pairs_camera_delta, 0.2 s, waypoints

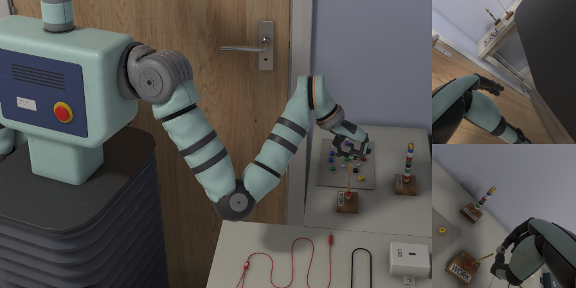R 312 36 1611, 4 82 57, 97 10 -21, 3, tips 15 27 90, 15 49 92, 5 36 56. L -287 -61 1897, 4 82 57, -100 3 2, 81, tips 13 10 103, 18 -89 104, 3 -90 105. Base. Camera 1102, -4 -82 -57

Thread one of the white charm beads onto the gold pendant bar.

R: position x=+0 y=+6 z=+4 rotation rx=+0.0 ry=-0.5 rz=-0.3 grip=-3 thumb thumb_x=+0 thumb_y=+3 thumb_z=-1 index index_x=+0 index_y=-2 index_z=-1 middle middle_x=+0 middle_y=+0 middle_z=+1 | L: position x=+0 y=+0 z=+0 rotation rx=+0.1 ry=+0.0 rz=-0.1 thumb thumb_x=+0 thumb_y=+0 thumb_z=+0 | base forward=+0 left=+0 turn_left=+0.0
